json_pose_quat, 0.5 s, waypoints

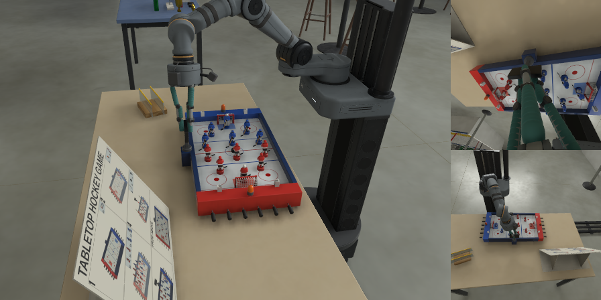R 637 231 141, 1 26 -97, 48 -85 -22, 19. Base. Camera 703 1269 739, -15 -82 -55, -98 17 1
{"arm": {"position": [0.637, 0.231, 0.141], "rotation": [0.124, -0.961, -0.245, -0.035], "gripper": 0.019}, "base": [0.000, 0.000, 0.000]}

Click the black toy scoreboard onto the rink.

{"arm": {"gripper": 0.031}}
